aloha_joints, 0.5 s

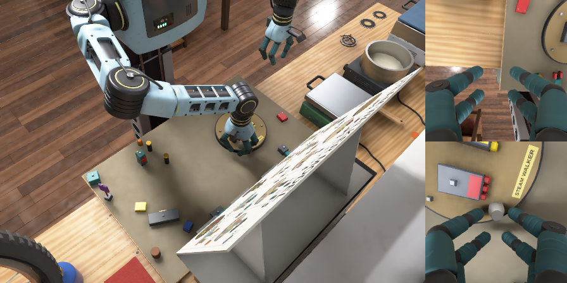R joints 89 20 -109 90 -93 69 -126, 468 -41 911, 4 1 -100, 95 29 4, 30, tips 18 -23 130, 19 23 131, -19 15 129, -19 -16 129. L joints 109 74 -106 136 -85 88 -26, 343 238 1045, 0 0 -100, 4 -100 0, 34, tips 18 25 131, 19 -25 131, -19 -25 131, -19 25 131. Torso joints 763. Base. Camera 853 -526 1796, -42 40 -81, 67 74 2
[1.897, 1.285, -1.851, 2.378, -1.489, 1.529, -0.456, 0.30, 0.018, 0.025, 0.131, 0.019, -0.025, 0.131, -0.019, -0.025, 0.131, -0.019, 0.025, 0.131, 1.549, 0.348, -1.909, 1.573, -1.627, 1.202, -2.196, 0.27, 0.018, -0.023, 0.130, 0.019, 0.023, 0.131, -0.019, 0.015, 0.129, -0.019, -0.016, 0.129, 0.763, 0.000, 0.000, 0.000]

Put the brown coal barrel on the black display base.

[1.897, 1.285, -1.852, 2.379, -1.490, 1.528, -0.455, 0.30, 0.018, 0.025, 0.131, 0.019, -0.025, 0.131, -0.019, -0.025, 0.131, -0.019, 0.025, 0.131, 1.590, 0.402, -1.889, 1.619, -1.601, 1.239, -2.121, 0.32, 0.018, -0.026, 0.131, 0.019, 0.026, 0.131, -0.019, 0.026, 0.131, -0.019, -0.026, 0.131, 0.763, 0.000, 0.000, 0.000]
